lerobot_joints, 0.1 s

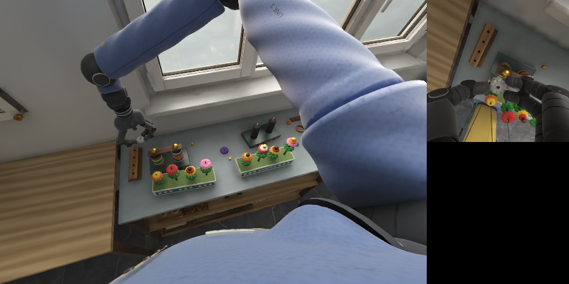R joints 100 1 -115 99 -64 6 -105, 660 176 1002, 0 1 -100, 37 -93 -1, 26, tips 0 -27 158, 15 22 160, -15 21 160. Torso joints 850. Base. Head -15 55. Camera 128 -21 1654, 55 -15 -82, -26 -97 0
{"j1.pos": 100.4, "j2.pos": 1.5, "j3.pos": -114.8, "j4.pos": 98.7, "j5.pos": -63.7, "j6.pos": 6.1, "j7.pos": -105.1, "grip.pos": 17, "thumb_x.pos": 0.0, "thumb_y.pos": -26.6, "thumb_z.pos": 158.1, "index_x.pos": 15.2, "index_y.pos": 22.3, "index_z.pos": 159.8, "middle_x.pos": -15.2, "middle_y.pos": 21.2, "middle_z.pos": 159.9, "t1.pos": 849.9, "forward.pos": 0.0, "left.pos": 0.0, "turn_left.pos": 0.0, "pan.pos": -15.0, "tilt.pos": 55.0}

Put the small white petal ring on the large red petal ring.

{"j1.pos": 99.5, "j2.pos": 2.7, "j3.pos": -113.4, "j4.pos": 101.1, "j5.pos": -65.4, "j6.pos": 4.7, "j7.pos": -94.4, "grip.pos": 7, "thumb_x.pos": 0.0, "thumb_y.pos": -24.5, "thumb_z.pos": 157.2, "index_x.pos": 15.2, "index_y.pos": 19.6, "index_z.pos": 158.8, "middle_x.pos": -15.2, "middle_y.pos": 20.6, "middle_z.pos": 159.5, "t1.pos": 849.9, "forward.pos": 0.0, "left.pos": 0.0, "turn_left.pos": 0.0, "pan.pos": -14.9, "tilt.pos": 54.9}
